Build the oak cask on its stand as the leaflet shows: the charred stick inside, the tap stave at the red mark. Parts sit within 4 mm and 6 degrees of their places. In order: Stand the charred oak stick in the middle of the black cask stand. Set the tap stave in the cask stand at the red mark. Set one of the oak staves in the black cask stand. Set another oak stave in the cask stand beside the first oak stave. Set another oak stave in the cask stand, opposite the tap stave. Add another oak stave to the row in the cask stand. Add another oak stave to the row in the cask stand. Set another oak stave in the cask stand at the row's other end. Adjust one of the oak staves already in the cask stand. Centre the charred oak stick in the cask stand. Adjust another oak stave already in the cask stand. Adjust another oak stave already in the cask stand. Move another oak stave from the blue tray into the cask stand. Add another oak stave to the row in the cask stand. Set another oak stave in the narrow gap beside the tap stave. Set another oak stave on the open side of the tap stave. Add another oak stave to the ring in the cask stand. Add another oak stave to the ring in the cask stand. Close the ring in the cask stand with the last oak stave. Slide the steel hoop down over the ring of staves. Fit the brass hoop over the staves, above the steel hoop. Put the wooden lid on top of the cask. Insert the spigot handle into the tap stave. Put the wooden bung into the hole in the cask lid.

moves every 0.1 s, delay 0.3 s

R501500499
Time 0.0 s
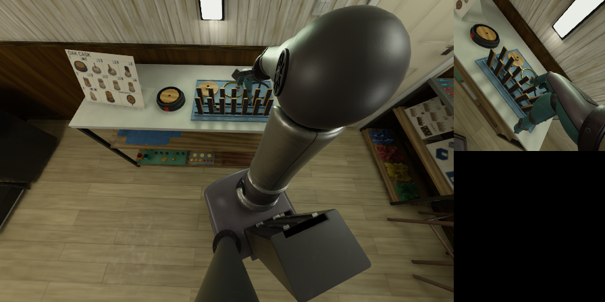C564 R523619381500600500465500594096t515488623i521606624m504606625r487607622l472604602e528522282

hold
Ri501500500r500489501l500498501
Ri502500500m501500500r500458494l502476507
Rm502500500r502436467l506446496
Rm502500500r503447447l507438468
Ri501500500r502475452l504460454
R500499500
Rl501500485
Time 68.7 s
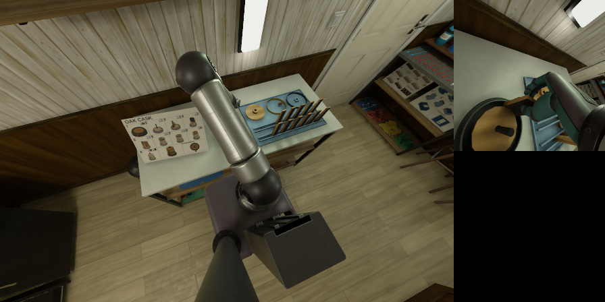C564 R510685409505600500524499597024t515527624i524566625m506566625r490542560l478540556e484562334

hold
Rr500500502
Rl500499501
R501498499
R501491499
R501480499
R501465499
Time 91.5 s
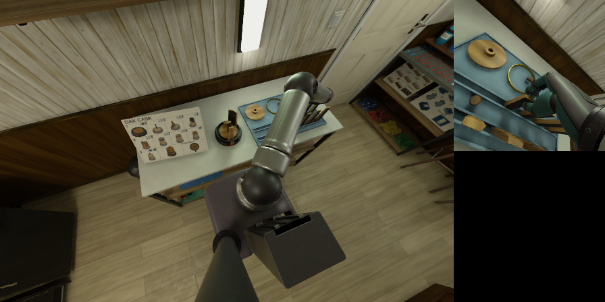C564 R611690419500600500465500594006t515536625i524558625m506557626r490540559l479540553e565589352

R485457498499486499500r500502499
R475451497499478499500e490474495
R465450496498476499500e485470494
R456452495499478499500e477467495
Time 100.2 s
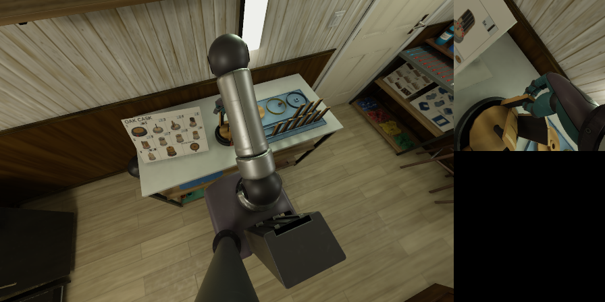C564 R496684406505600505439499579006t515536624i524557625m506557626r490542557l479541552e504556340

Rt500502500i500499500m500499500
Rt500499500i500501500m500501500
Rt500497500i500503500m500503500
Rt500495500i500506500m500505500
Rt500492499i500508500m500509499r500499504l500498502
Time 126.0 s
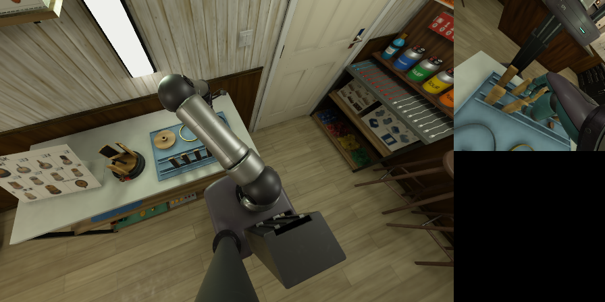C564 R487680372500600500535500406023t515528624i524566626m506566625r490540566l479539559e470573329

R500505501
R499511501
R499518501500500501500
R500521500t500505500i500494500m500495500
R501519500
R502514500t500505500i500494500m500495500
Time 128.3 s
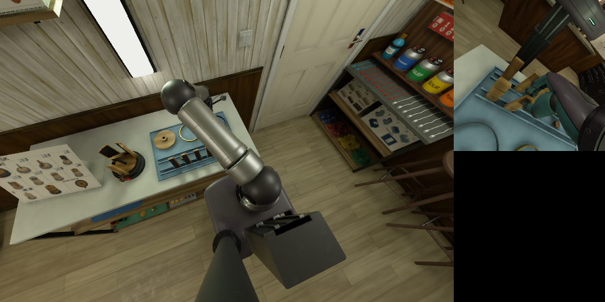C564 R486690373499600500535500406007t515535624i524556626m506558625r491540560l479540554e469580332

R497467493501507500500t502507498r500502499l500501500
R492459486501515500500
R486453479501524500500
R477452475502530500500
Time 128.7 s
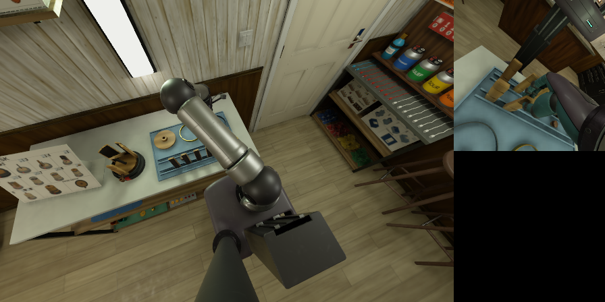C564 R486686372499600500535500406007t515535624i524556626m506558625r490541558l479541552e470577331

R466455475502533500500
R455462478501531500500
R447470482500528501500
R442477485500525501500
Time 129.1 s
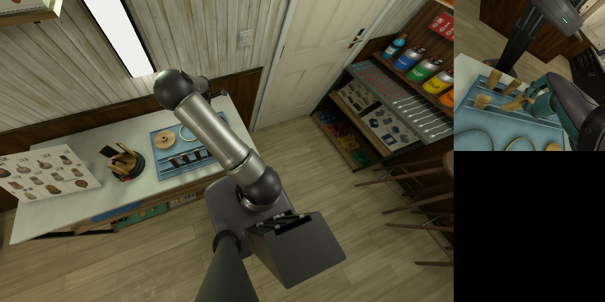C564 R481672367500600502512502401007t516535625i524556626m506558625r490542557l478542552e471565324

R440481487500524501500
R439482488500524501500
R439482488500523501500
R439482488500523501500
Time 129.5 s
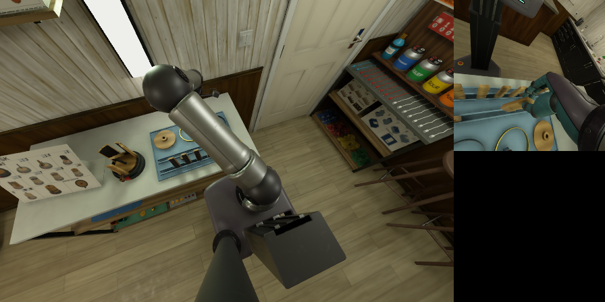C564 R464661361501600504478504403007t516535625i524556626m506558625r490542557l478542552e471557315

R439482488500523501500
R439482488500523501500t500508497m500498499
R439482488500523501500
R438482488500523501500
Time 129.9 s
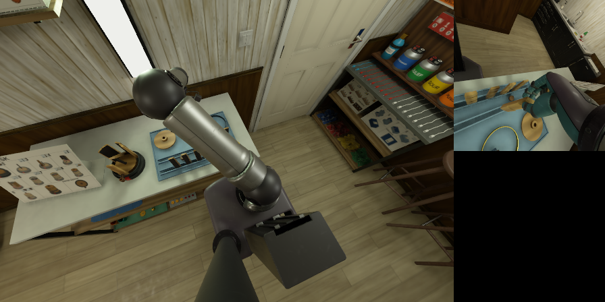C564 R443655357502600503452504412007t516535625i524556626m506558625r490542557l478542552e469555309

R438482488500524501500
R440483488500523501500
R443483489500522501500
R448485490500520501500
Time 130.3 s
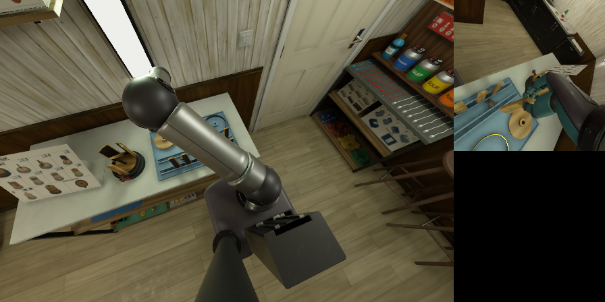C564 R422649353503600503431504428007t515535624i524556626m507558625r490542557l478542552e467555302

R455486491501517501500
R465489493501514500500
R475492494501510500500
R485495496500506500500
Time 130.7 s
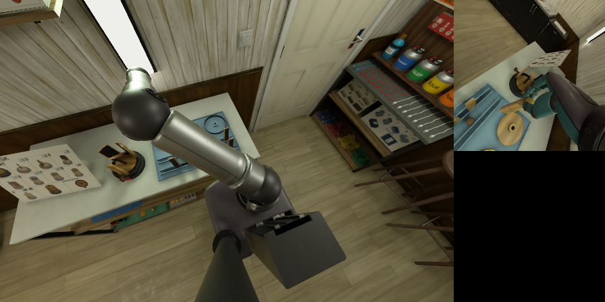C564 R402644349503600501414503449007t515535624i524556626m507558625r490542557l478542552e463556297

R493497498500503501500
hold
hold
hold
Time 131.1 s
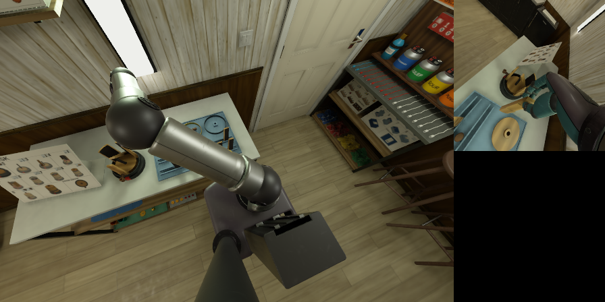C564 R391641347503600501408504461007t515535624i524556626m507558625r490542557l478542552e461558293

R494497497501501501500
R485496494501502503500
R472494490502504504500
R463494486502505506500
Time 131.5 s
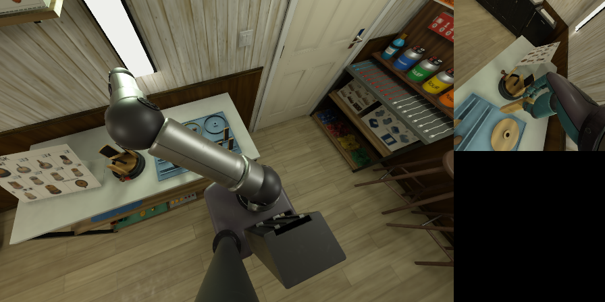C564 R391641347503600501408503462007t515535624i524556626m507558625r490542557l478542552e461558293

R459504486503506506500
R463518487503505507500
R476538492500502508500t501507499i498495498m500496499
R490551498498500510500
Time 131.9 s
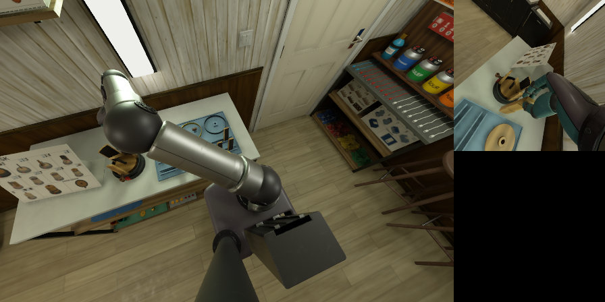C564 R382639345499600503406500465007t515535624i524556626m507558625r490542557l478542552e460559291

R500559503496498511500
R502558504496497511500
R499551500497498508500
R494541496
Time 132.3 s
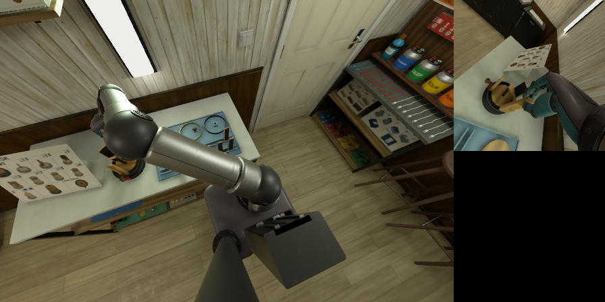C564 R372650342491600504406492468007t515535625i524556626m507558625r490542557l478542552e456565292

R492529495
R494519496
R497510497
hold
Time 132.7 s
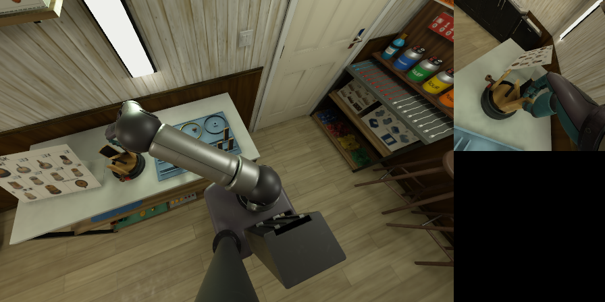C564 R371668342481598499408482466007t515535625i523556626m507558625r490542557l478542552e453574299

hold
Ri500496499
hold
hold
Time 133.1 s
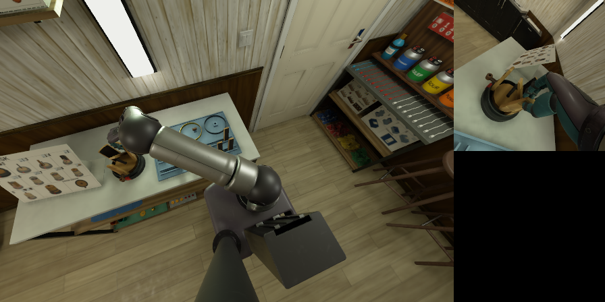C564 R369673341481598499408482466007t515535625i523556626m507558625r490542557l478542552e452578300

hold
R503499499502500500500
R504499498504500500500
R504499497504501501500
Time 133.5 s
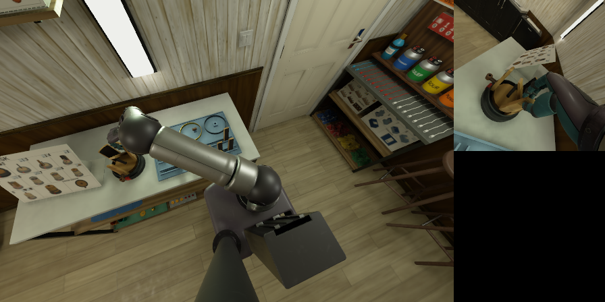C564 R369673341481598499408482466007t515535625i524556626m507558626r490542557l478542552e452578300

R504499497504501501500
hold
hold
R500501499501499500500
